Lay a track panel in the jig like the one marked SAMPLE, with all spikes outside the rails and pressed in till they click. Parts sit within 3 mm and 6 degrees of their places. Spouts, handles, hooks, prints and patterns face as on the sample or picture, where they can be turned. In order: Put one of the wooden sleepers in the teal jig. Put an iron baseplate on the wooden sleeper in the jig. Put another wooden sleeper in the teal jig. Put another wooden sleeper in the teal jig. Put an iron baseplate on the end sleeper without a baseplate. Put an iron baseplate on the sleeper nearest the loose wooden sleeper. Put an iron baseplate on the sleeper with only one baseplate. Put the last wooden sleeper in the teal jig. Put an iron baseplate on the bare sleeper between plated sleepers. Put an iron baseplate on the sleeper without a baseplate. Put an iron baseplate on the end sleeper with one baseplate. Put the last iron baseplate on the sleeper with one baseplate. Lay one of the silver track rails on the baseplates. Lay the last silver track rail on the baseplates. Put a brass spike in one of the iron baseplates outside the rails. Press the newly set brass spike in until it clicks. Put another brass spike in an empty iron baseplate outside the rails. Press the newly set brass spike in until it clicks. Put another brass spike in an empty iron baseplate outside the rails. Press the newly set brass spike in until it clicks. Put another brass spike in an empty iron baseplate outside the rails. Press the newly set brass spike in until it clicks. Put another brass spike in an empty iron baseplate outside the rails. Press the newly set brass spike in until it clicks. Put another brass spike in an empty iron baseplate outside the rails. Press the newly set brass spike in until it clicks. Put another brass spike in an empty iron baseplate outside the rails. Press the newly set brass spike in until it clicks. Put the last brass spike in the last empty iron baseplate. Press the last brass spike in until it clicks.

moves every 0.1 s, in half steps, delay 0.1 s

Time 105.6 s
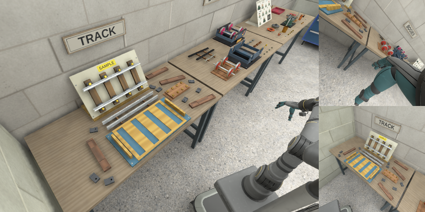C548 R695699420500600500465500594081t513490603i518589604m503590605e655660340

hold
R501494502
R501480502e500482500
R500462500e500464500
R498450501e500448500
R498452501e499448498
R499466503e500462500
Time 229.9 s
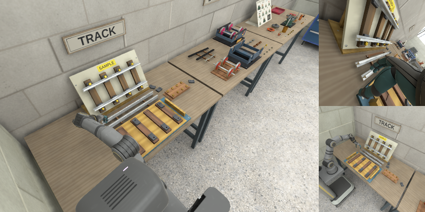C548 R423724408502600501542498591058t513504604i518574605m503575605e474661336

hold
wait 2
B500496500
B500489500
B500480500
B500472500
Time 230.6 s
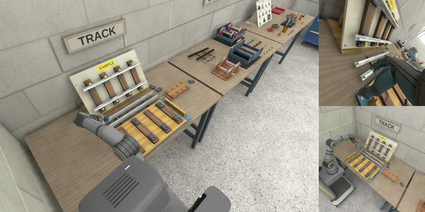C548 R424724410502600501542498591058t513504604i518574605m503575605e475661337

B500464500
B500457500
B500451500
B500445500
B501439500
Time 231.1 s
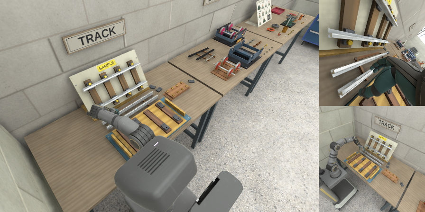C548 R440724424502600501542498591058t513504604i518574605m503575605e489661350

B501434501
B500430501
B500427500
B500425500
B501424500
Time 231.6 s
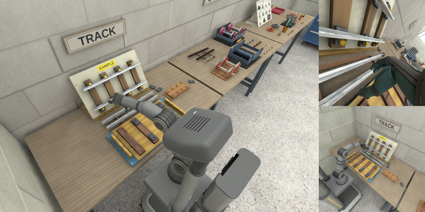C548 R465724448502600501541498591058t513504604i518574605m503575605e513661373

B500424500
B500424500
B500426501
B501428501
B501432500
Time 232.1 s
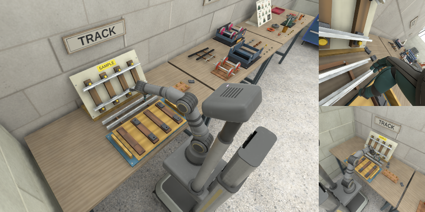C548 R493724475502600501541499591058t513504604i518574605m503575605e541661400

B500437500
B500442500
B500448500
B500454500
B500461500
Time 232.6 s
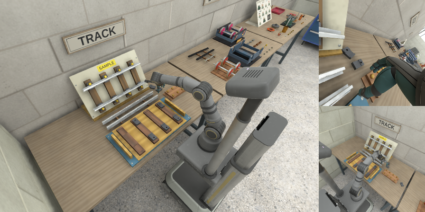C548 R514724496502600500541499591058t513504604i518574605m503575605e564661422

B500468500
B500477500
B500485500
hold
hold
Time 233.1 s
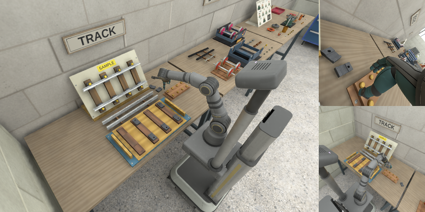C548 R524724505502600501541499591058t513504604i518574605m503575605e575661432

hold
hold
hold
R492508507502506504500
R480516513504514507500
R465528524506524511500
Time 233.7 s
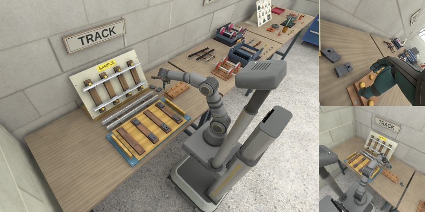C548 R523724505502600501542498591058t513504604i518574605m503575605e575661433

R456536531508530514500
R450542534510534515500
R452544533510534515500
R460540527509528513500
R471534518508520510500
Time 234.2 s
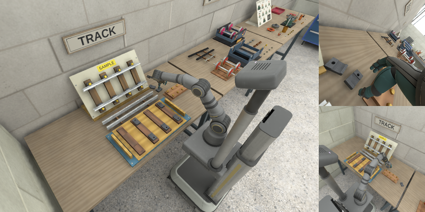C548 R514732511493600507561498579058t513504604i518574605m503575605e563671439

R485522510
hold
R499502503501502502500
hold
hold
